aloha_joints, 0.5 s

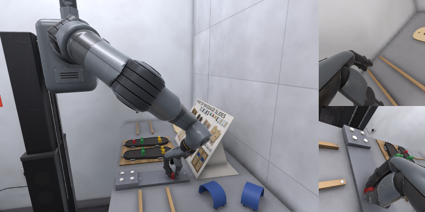R joints 37 58 -72 95 104 -61 -99, 392 -199 33, 0 1 -100, -60 80 1, 7, tips 16 35 124, 24 58 125, 6 59 124, -13 40 62. L joints 60 98 -97 127 -141 72 -50, 360 404 173, 0 0 -100, -40 -92 0, 96, tips 17 12 122, 29 -106 124, 6 -107 125, -13 -40 67. Torso joints 816. Base. Camera 174 -812 479, 26 94 -23, 96 -27 -3
[1.046, 1.712, -1.693, 2.218, -2.458, 1.253, -0.867, 1.00, 0.017, 0.012, 0.122, 0.029, -0.106, 0.124, 0.006, -0.107, 0.125, -0.013, -0.040, 0.067, 0.651, 1.004, -1.256, 1.653, 1.810, -1.064, -1.733, 0.07, 0.016, 0.035, 0.124, 0.024, 0.058, 0.125, 0.006, 0.059, 0.124, -0.013, 0.040, 0.062, 0.816, 0.000, 0.000, 0.000]

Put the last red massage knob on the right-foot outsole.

[1.046, 1.713, -1.693, 2.219, -2.459, 1.252, -0.866, 1.00, 0.017, 0.012, 0.122, 0.029, -0.106, 0.124, 0.006, -0.107, 0.125, -0.013, -0.040, 0.066, 0.665, 1.061, -1.239, 1.758, 1.809, -1.077, -1.674, 0.00, 0.018, 0.048, 0.119, 0.023, 0.050, 0.123, 0.006, 0.054, 0.122, -0.013, 0.041, 0.058, 0.816, 0.000, 0.000, 0.000]
